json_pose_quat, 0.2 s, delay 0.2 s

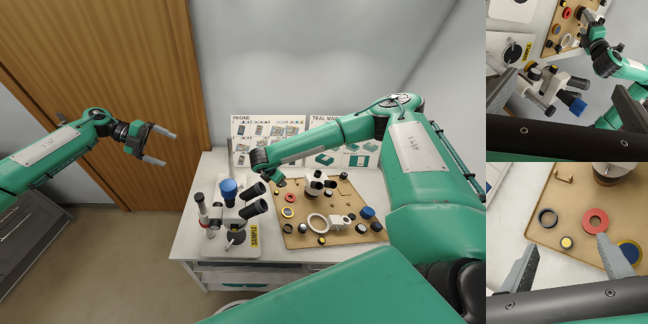R 546 -319 140, 16 -54 -82, -95 -31 2, 67. L 646 96 326, -29 -81 -50, 9 -55 83, 110. Base. Camera 136 -25 686, 70 -22 -68, -30 -95 0
{"right": {"position": [0.546, -0.319, 0.140], "rotation": [0.180, 0.775, -0.558, 0.235], "gripper": 0.067}, "left": {"position": [0.646, 0.096, 0.326], "rotation": [0.475, 0.866, -0.032, -0.152], "gripper": 0.110}, "base": [0.000, 0.000, 0.000]}

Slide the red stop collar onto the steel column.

{"right": {"position": [0.510, -0.361, 0.077], "rotation": [0.215, 0.748, -0.557, 0.290]}, "left": {"position": [0.646, 0.095, 0.327]}}
